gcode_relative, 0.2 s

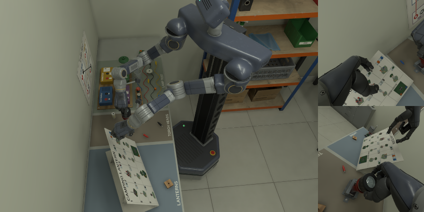R 487 -190 195, 0 0 -100, 58 81 0, 34, tips 13 14 124, 15 82 125, 6 45 63, -10 43 56, -22 42 50. L 614 -6 298, 0 0 -100, -79 61 0, 50, tips 15 -14 124, 24 -79 125, 6 -80 126, -10 -40 66, -21 -39 59. Base. Camera 871 578 1379, -38 -45 -81, -77 64 0

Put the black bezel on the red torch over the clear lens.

T1 G91 G1 X0.0 Y0.8 Z0.3 A0.0 B0.0 C-21.2 S19.6
T2 G91 G1 X0.0 Y0.0 Z0.0 A0.0 B0.0 C0.0 S50.3
